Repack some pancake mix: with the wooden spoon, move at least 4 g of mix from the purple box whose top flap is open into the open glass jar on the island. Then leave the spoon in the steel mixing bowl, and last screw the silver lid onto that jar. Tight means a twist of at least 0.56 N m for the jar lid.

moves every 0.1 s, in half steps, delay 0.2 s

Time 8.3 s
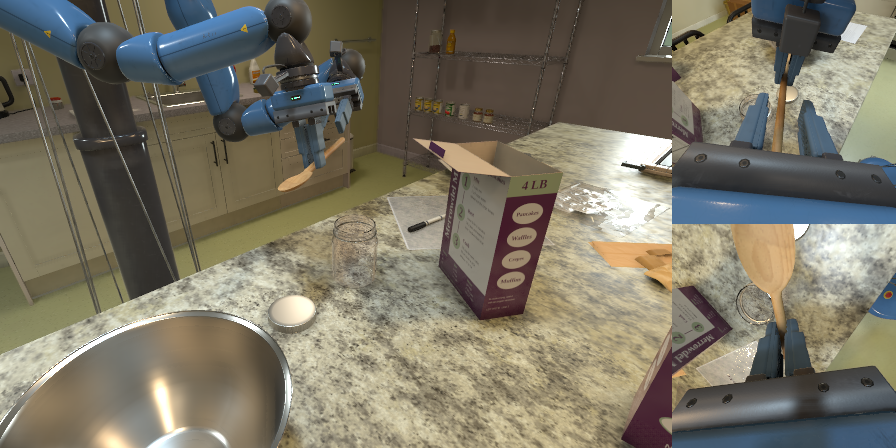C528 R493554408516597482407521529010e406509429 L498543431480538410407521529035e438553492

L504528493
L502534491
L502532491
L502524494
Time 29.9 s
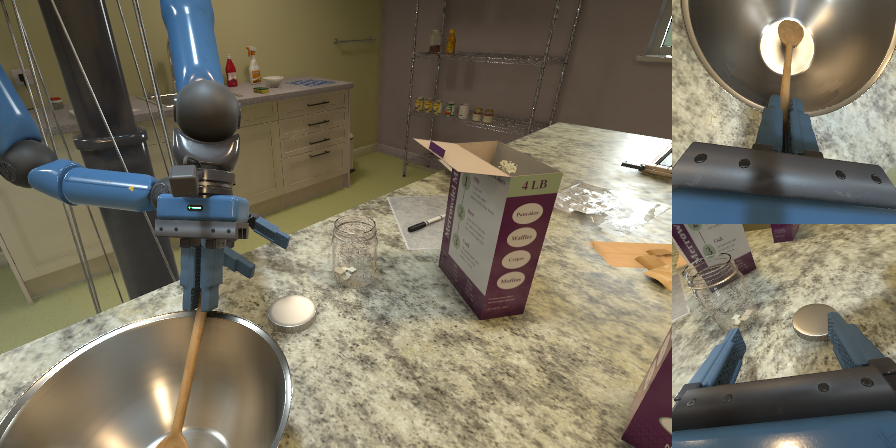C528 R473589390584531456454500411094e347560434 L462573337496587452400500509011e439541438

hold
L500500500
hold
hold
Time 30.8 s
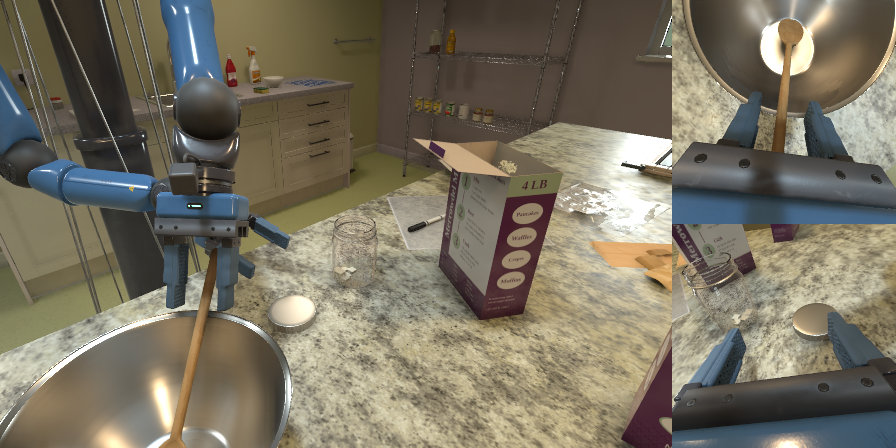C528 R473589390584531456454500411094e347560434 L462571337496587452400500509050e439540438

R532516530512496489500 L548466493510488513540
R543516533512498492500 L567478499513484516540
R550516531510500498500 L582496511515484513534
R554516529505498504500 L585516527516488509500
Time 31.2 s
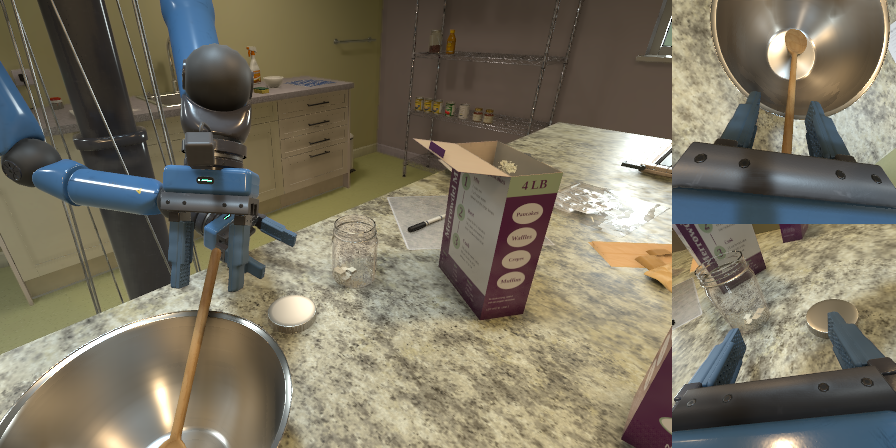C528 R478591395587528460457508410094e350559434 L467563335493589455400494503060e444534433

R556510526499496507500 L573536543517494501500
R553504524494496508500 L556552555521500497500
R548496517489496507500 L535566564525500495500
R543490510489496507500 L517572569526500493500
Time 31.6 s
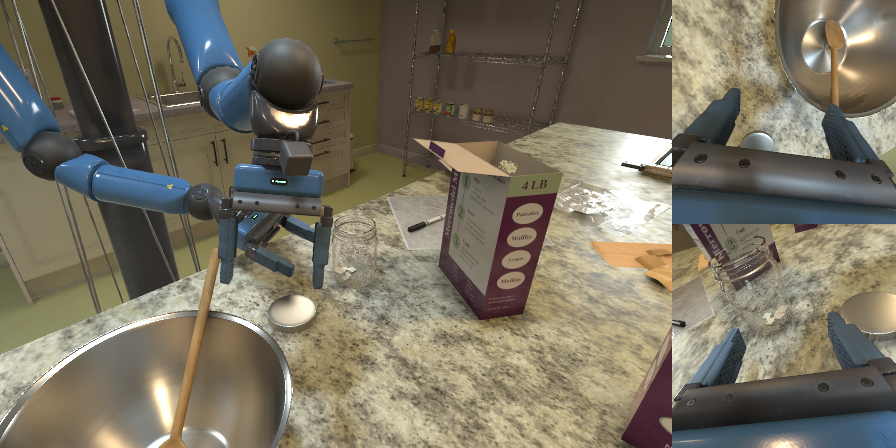C528 R490594401588530463458511410094e362555434 L485566340490593466401487493094e454527430

R534486503491496505500 L498576571526498493500
R523486501493498502500 L486574572525496495500
R510492501 L476566569521496494500
R503496500498500499500 L472556565518496494500
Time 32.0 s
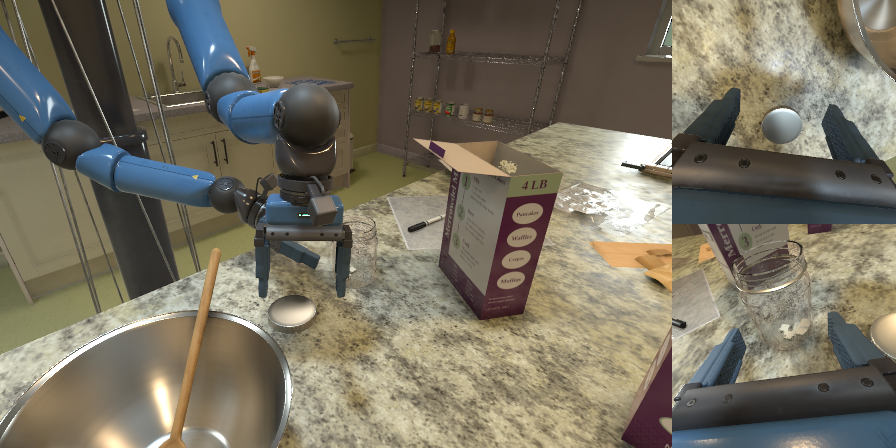C528 R500593403587531463460501408094e372550434 L490582355494599485401493491094e454531434

L475542552514496493500
L480528536509498495500
L489514517
hold
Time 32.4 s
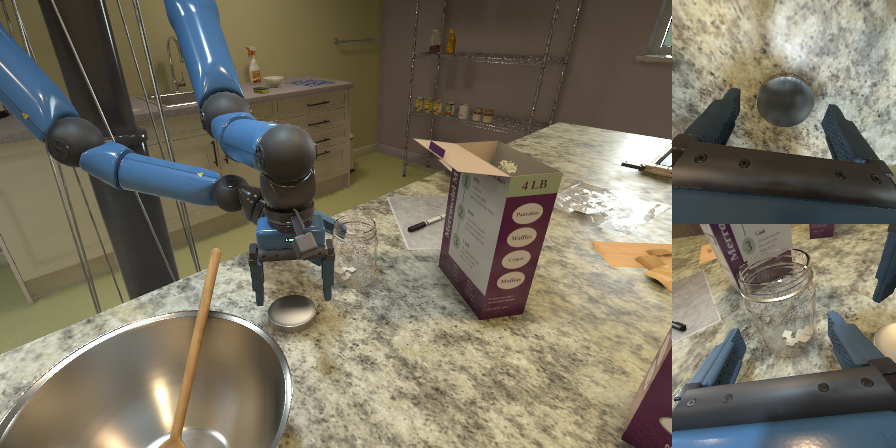C528 R501592403587531462460500408094e374549434 L485595369499600498401499487094e448540441

hold
hold
hold
hold
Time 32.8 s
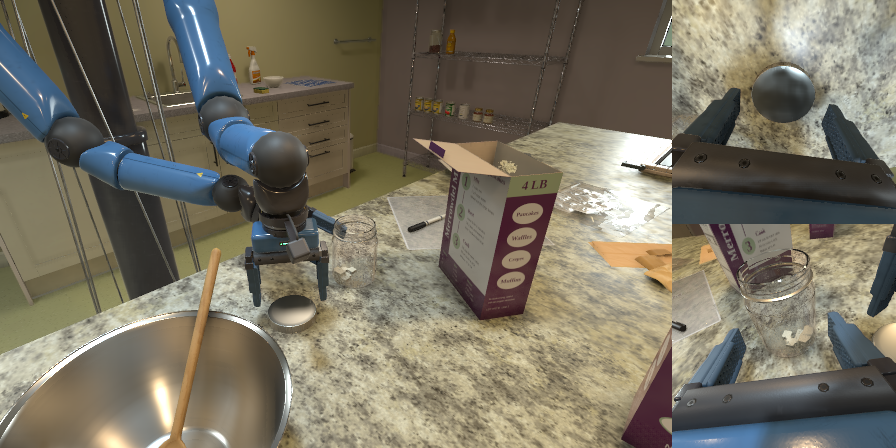C528 R501592403587531462460500408094e374549434 L483597371500600500401500487094e447541442

hold
L499498502
hold
hold
L498502499
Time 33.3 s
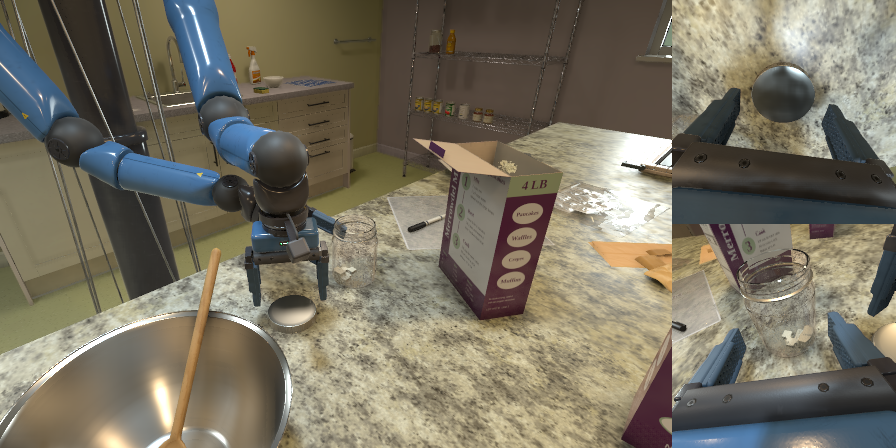C528 R501592403587531462460500408094e374549434 L483597372500600500401500487094e447541442

L498514499
L500524500
L502530501
L500530500
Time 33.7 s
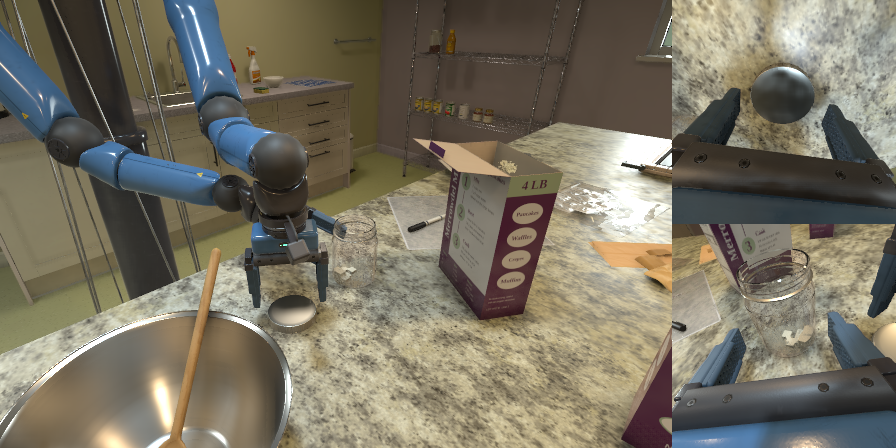C528 R501592403587531462460500408094e374549434 L483598371500600500401500487094e446541442

L500524500
L500516500
L500506500
L499502502
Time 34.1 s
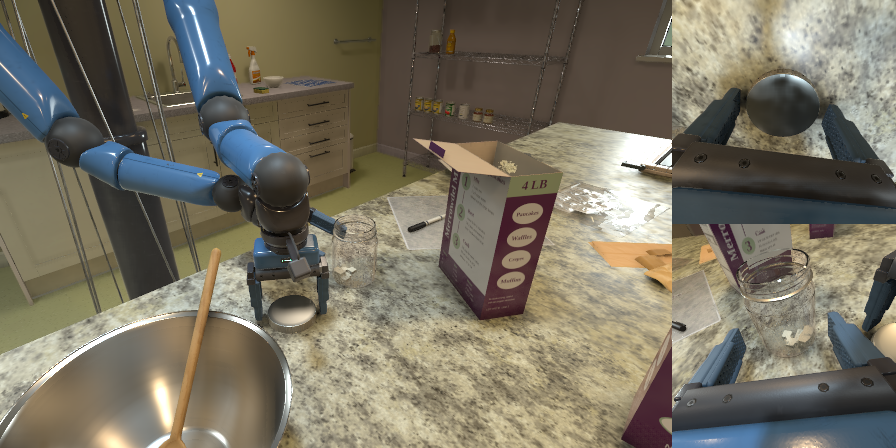C528 R501592403587531462460500408094e374549434 L483605371500600500401500487094e447541442

L499500502500500500460
L499500502500500500460
L500500500500500500460
L500500500500500500460
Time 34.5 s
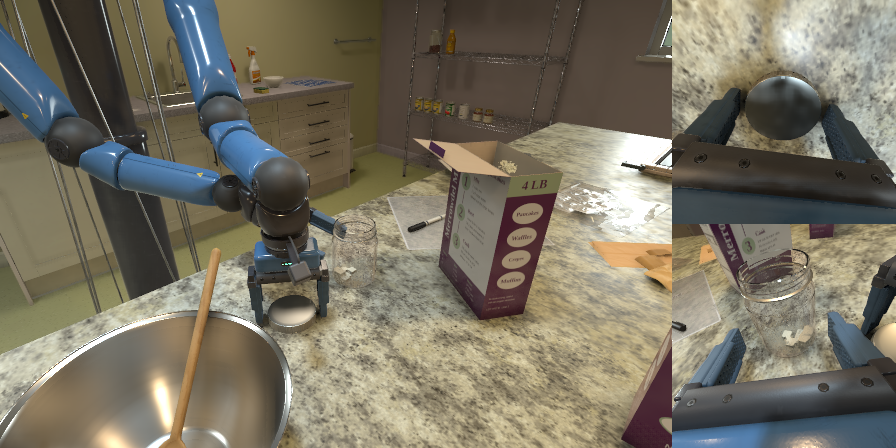C528 R501592403587531462460500408094e374549434 L483606371500600500401500487094e447541442

L500498500500500500490
L500498500500500500490
L500500500500500500490
hold
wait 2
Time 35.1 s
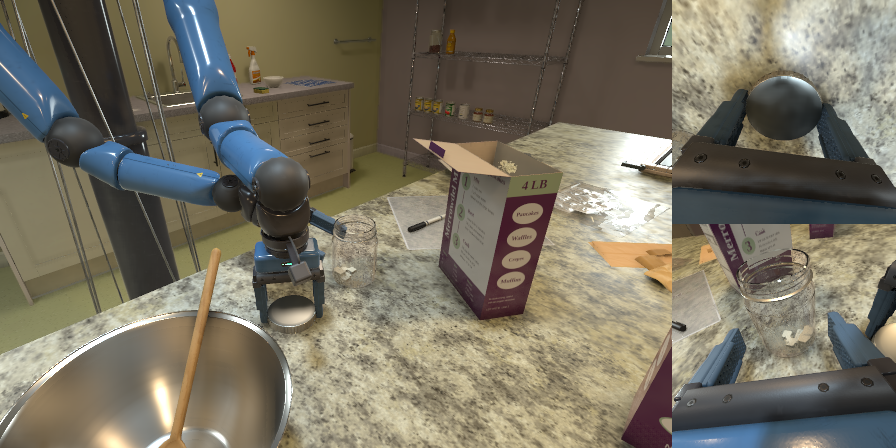C528 R501592403587531462460500408094e374549434 L483606371500600500401500487079e447541442

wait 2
R512500495 L500484497
R525498489 L501468493
R533496486 L504458485498498499500
R533500486 L510452479498496499500
R532500487 L513448475498496499500
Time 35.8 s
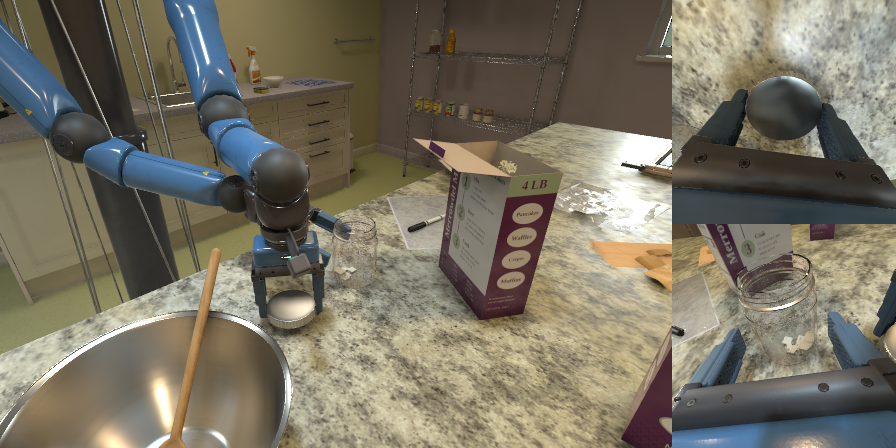C528 R505591402587530462460500408094e378547433 L483601370500600500401500486079e447541442

R527502489 L515448476497494497500
R521502491 L519448484497494497500
R515500494500500500460 L524446497497494497500
R507500498500500500460 L529446503497494497500
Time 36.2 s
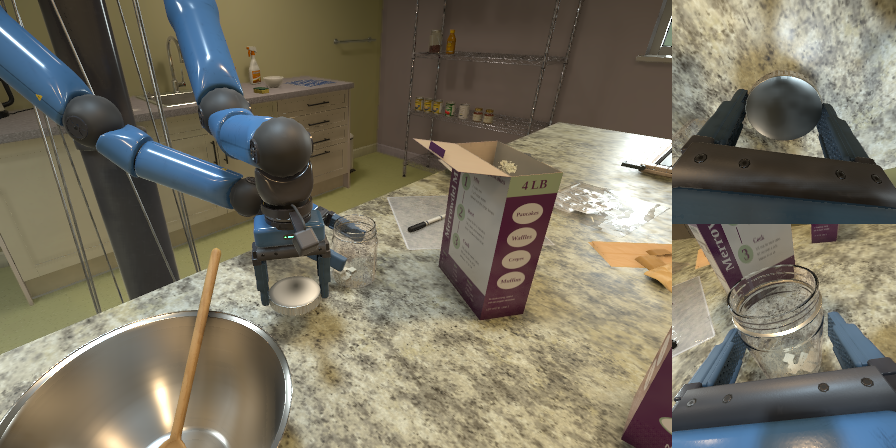C528 R511592399587531462460500408094e388538431 L486590365502600498402501482079e449537438

R503500500500500500460 L531450510497494497500
L533454517497496497500
R500498500500500500460 L534456521497496497500
R500498500500500500490 L534462528497496497500
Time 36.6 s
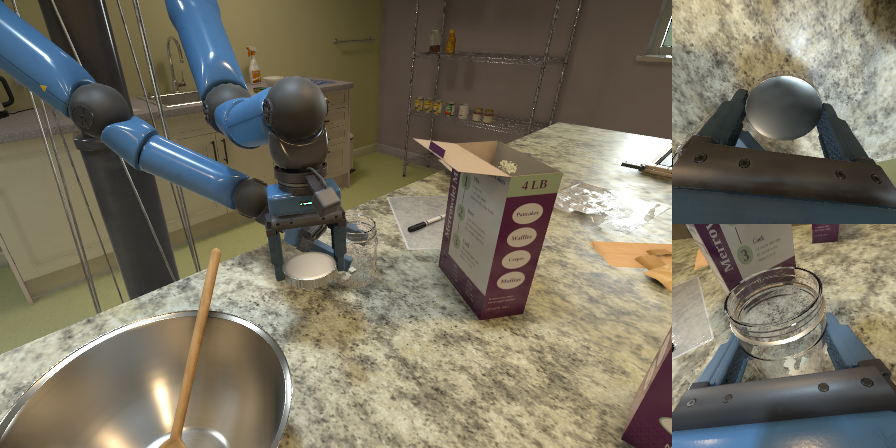C528 R513592398588531462461500408083e393533430 L493578366504600495402502478079e452535437

R500498500500500500490 L531468534498496499500
R497494497500502500490 L529476543498496499500
R491490492 L524484549498496499500
R483490483500504500500 L515496554498496499500
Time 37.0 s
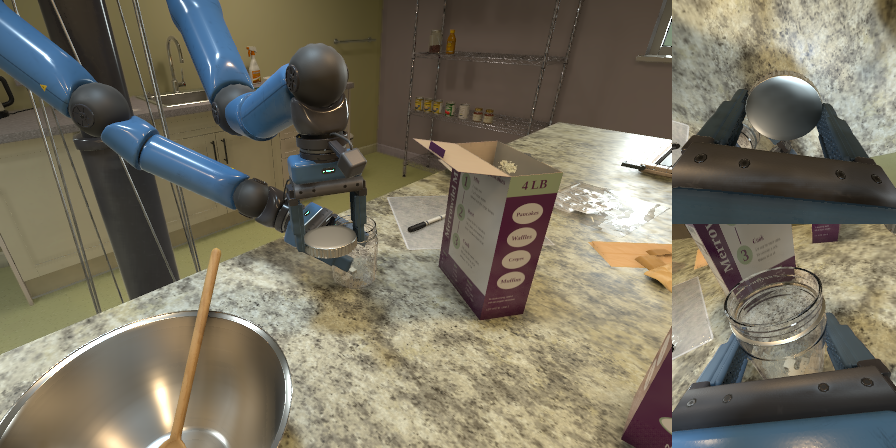C528 R513592398587531462460500408083e393533430 L501570373505600493403503475079e455536440

R477492475500508500500 L508504556498496499500
R476496472498508499500 L503512555498496499500
R481500476498506499500 L500516550498496499500
R488504487500504500500 L499514538
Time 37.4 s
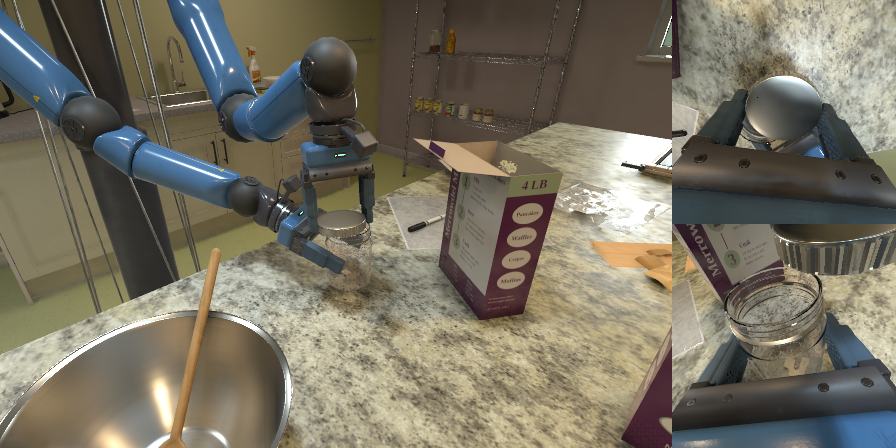C528 R509591394585531459456500410083e387539430 L504570385507599491404504472079e455541447

R494504495 L498510527500498500500
L498506514
hold
hold
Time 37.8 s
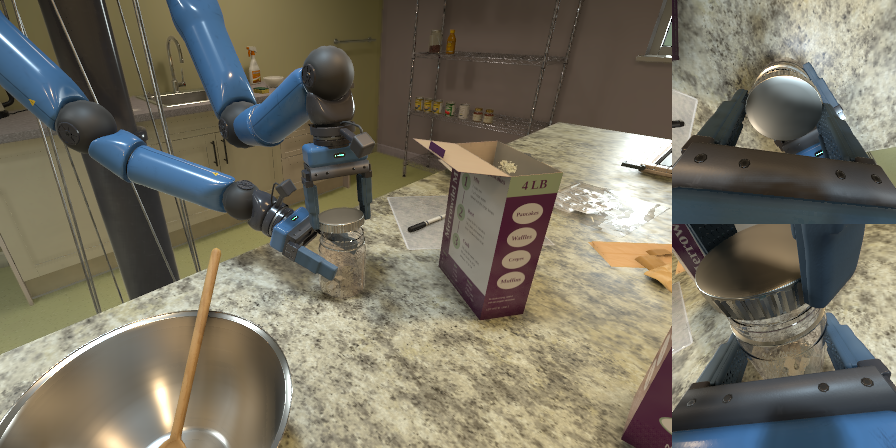C528 R507592391584531456454500411083e385541429 L504573393507599491405504470079e453546454

hold
L499508502
L499516502
L499516502
L500510500
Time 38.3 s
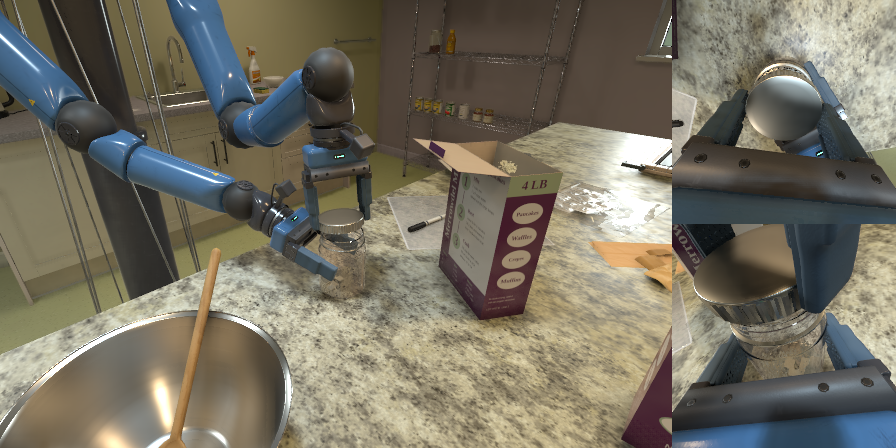C528 R507592391584531457454500411083e385540429 L504574393507599491405504470079e453547455

L504506495
L504504493
L502502494505500504500
L501502498511500509500
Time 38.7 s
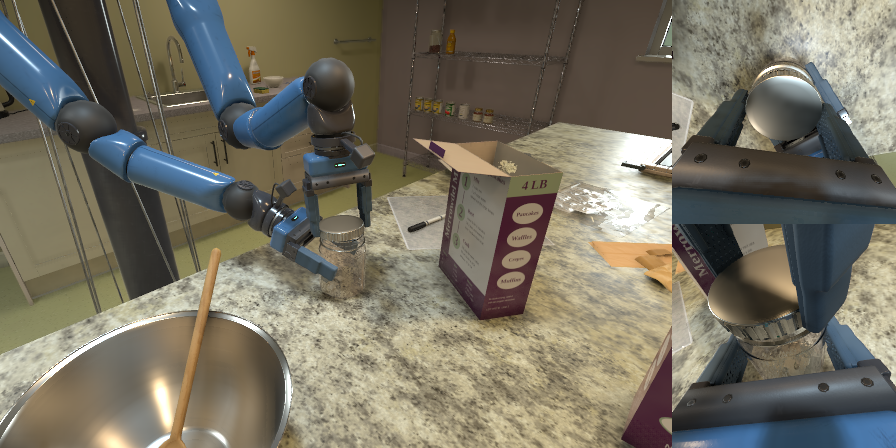C528 R507592391584531457454500411083e385541429 L504577392507599491405504470079e452547455

L500502500511500509500
L499504502509500508500
L497506503
L497506503
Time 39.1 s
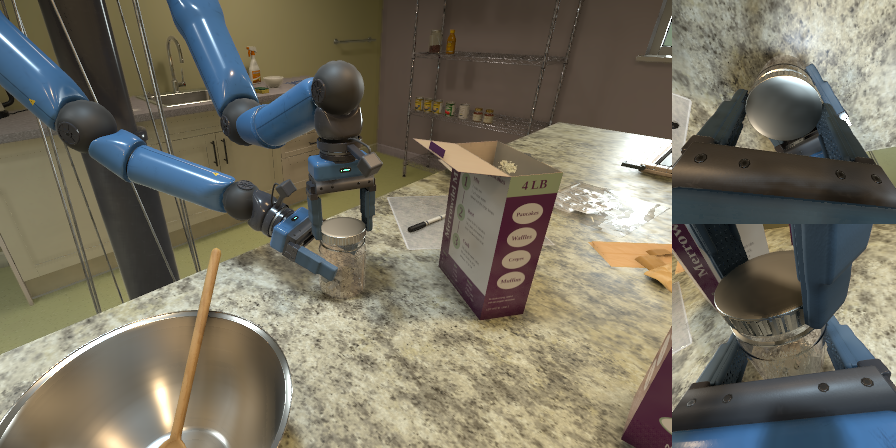C528 R507592391584531456454500411083e385540429 L505578392502600497405501470079e455544452

hold
hold
hold
hold
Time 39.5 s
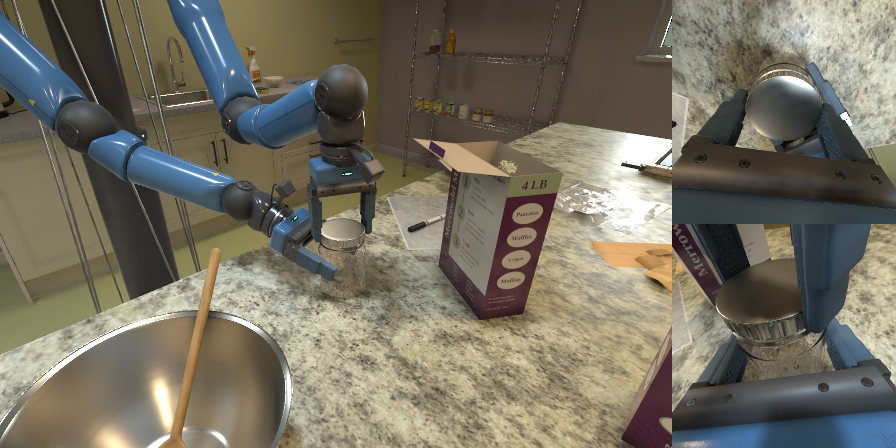C528 R507592391584531457454500411083e385541429 L504579392500600500405500470079e455543451

L499502502500504500500
L499502502500526500500
L499502502500554500500
L499502502500580500500
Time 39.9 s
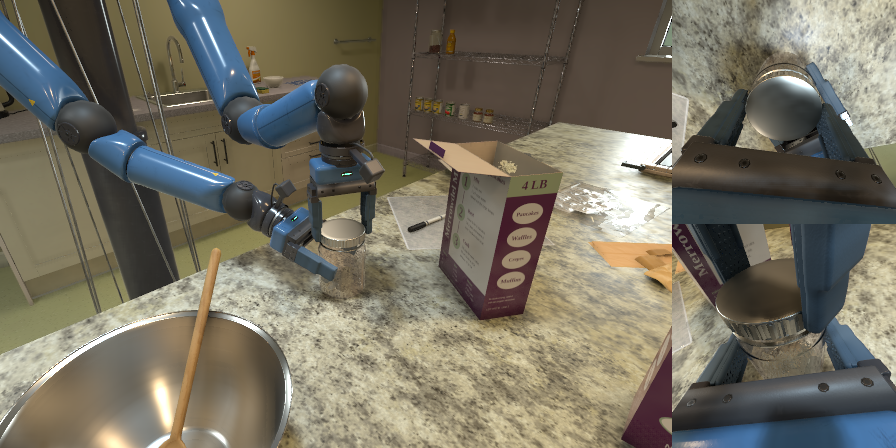C528 R507592391584531456454500411083e385541429 L505579392500600500404500471079e455543451

L499502502500598500500
L497502500500604500500
L497502500500606500500
L499502502500606500500
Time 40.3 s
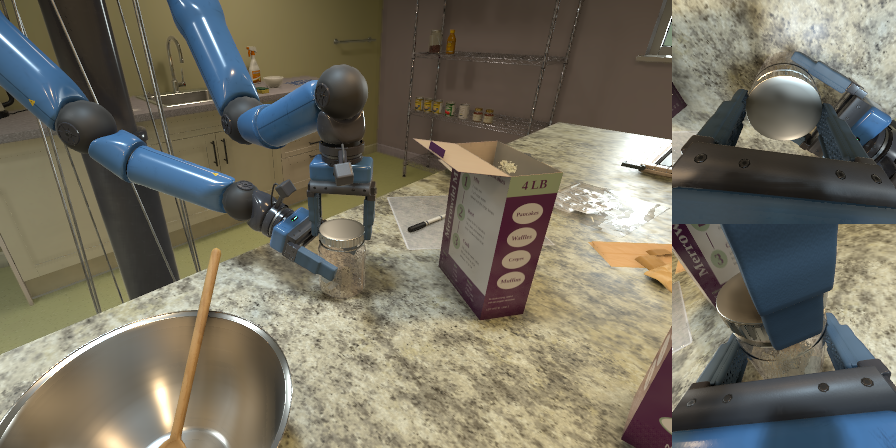C528 R507592391584531457454500411083e385541429 L505579392500600500404500527079e455543451

L499502502500606500500
L499502502500606500500
L500502500500604500500
L500502500500606500500
